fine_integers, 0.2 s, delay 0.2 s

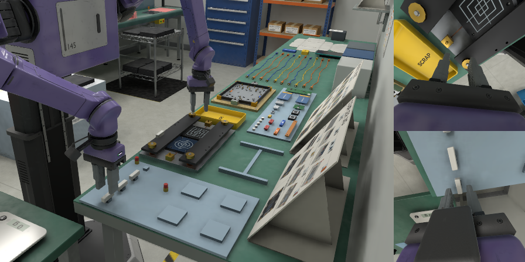R 372 -237 60, 0 0 -100, 100 -1 0, 31. L 370 322 81, 0 0 -100, -79 -61 0, 40. Base. Camera 895 -836 597, -38 82 -44, 90 43 4
37154,-23661,5986,-22311,-22111,51,3104,36970,32236,8069,28163,-13885,19,4030,0,0,0

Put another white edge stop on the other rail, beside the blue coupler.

37042,-23584,3220,-22309,-22097,38,3104,36982,32242,8058,28160,-13883,18,4030,-1,0,0
